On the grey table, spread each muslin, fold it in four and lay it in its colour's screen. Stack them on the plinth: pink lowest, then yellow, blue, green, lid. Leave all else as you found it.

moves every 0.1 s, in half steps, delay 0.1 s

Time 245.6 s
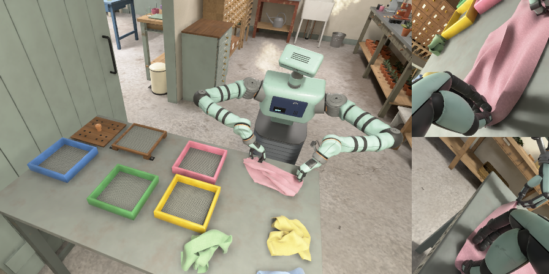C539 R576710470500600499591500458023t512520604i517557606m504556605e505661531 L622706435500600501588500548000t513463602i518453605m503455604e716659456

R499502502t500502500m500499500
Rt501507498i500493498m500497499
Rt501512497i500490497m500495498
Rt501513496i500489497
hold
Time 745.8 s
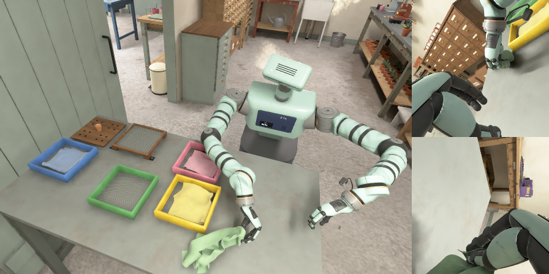C539 R545693355460579454576500435000t512532605i519540605m504540606e517665457 L604674359475596489593527527034t512484605i518437605m504437606e688645420

R522464510508496493500 L544484515509512515500
R518470509505498494500 L534486512506510512500
R512480507504498495500e511484496 L522490508504506508500
R503488505 L509492505
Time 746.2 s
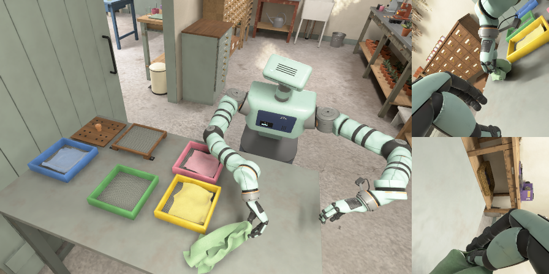C539 R549687356465583457578500437000t512532605i519540605m504540606e519661455 L612672361466594496592534521034t512484605i518437605m504437606e694648423

L502496504
R499496504
hold
hold
R501494506
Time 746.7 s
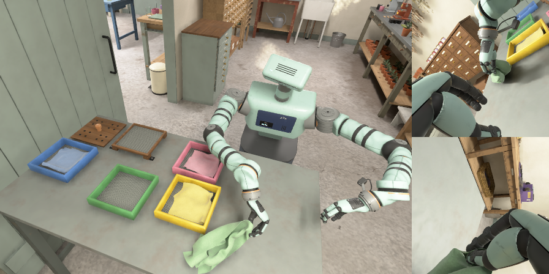C539 R549687356465583457578500437000t512532605i519540605m504540606e519661455 L612672361466594496592534521034t512484605i518437605m504437606e694648423

R505484509 L504494508502504501500
R513472513501498498500 L510490510502506504500
R522460518505496497500 L516488515503506505500e503520497
R526450521507496495500 L519486518505508507500e503526497
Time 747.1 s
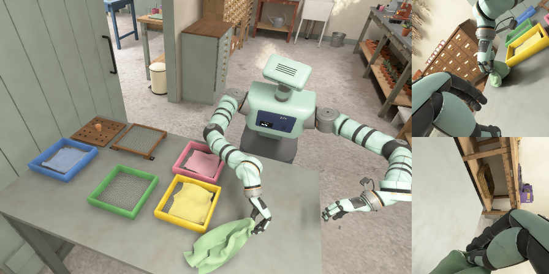C539 R551683357466584457578500438000t512532605i519540605m504540606e518659455 L614671363464593498591536519034t512484605i518437605m504437606e695648423

R528448523507496495500 L522486518505510507500e503524500
R528446523505496497500 L519486518504510508500e503522500
R528446523505496497500 L518488519505510507500e501524498
R528448523507496495500 L519488518505510507500e500524497
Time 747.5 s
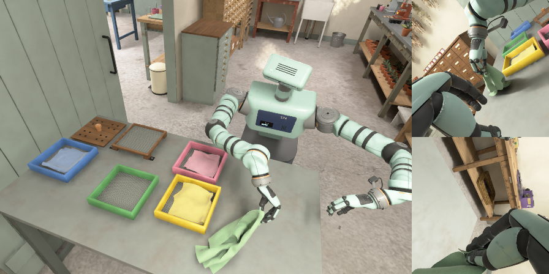C539 R559671362471587461580500441000t512532605i519540605m504540606e521652455 L619668367459591505590540514034t512484605i518437605m504437606e698654424

R526446521507496495500 L520486516505510507500e498522499
R528446523507496495500 L522486518505510507500e497522497
R528446523505496497500 L520486519505510507500e497522497
R528448523505496497500 L520486519504510508500e497520495
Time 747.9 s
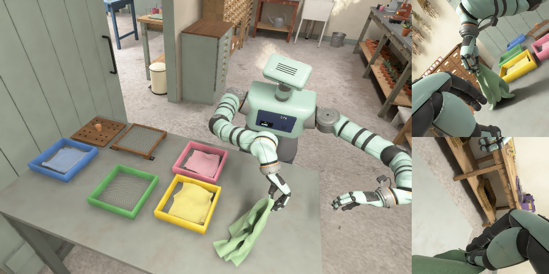C539 R565660366474590464582501443000t512532605i519540605m504540606e525645454 L624666370455588511589545508034t512484605i518437605m504437606e699658425

R525448526507496495500 L516486518505510507500e492526494
R522450530507496495500 L513488519505510507500e488534493
R515452538507496495500 L510492519505510507500e488536496
R512452543507496495500 L509492520505508507500e487534494
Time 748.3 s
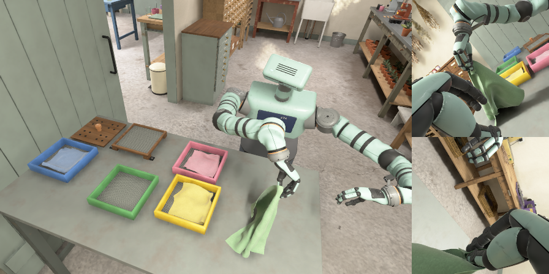C539 R571649372479592468584500446000t511533605i519540605m504540606e527639455 L627664374451585518587550504034t512484605i518437605m504437606e699664425

R512452543507498495500 L506492521503508505500e485534493
R513452544507498495500 L506492521502510507500e482534493
R513456544507496495500 L506492521504510508500e481536492
R513454544507496495500 L508490519505508507500e478534492
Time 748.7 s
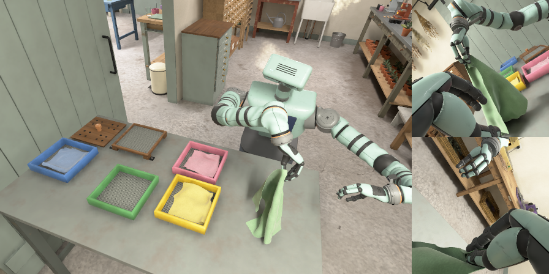C539 R574641380482594471585500447000t511533605i519539605m504540606e526635456 L629663377448582522584554500034t512484605i518437605m504437606e698670425

R510454542508498496500 L506492521505508507500e474536491
R512452543508498496500 L506490521505508507500e471536492
R512454546508496496500 L506492521505510507500e465536489
R510454544507496495500 L508492519503510505500e460536488
